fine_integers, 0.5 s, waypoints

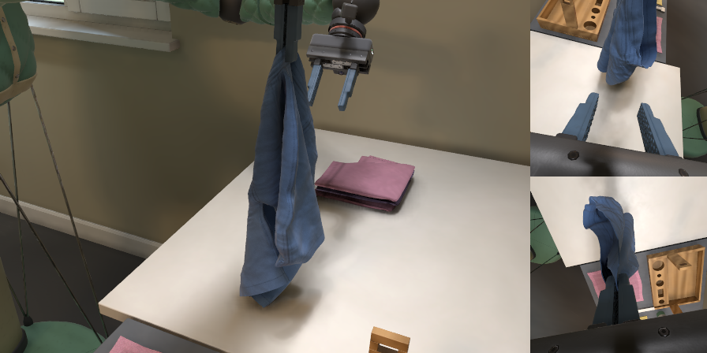R 749 -88 442, -1 -9 -100, 99 -16 0, 2. L 779 107 308, -11 -70 -70, -99 16 0, 50. Base. Camera 903 -763 622, -23 85 -47, 96 26 0
74895,-8779,44178,23503,19944,-988,241,77918,10667,30822,15916,-18735,6643,4981,0,0,0

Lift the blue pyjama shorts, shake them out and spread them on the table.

74900,-8782,44198,23501,19945,-993,548,77950,10613,30832,15965,-18738,6647,4981,-12,-53,1
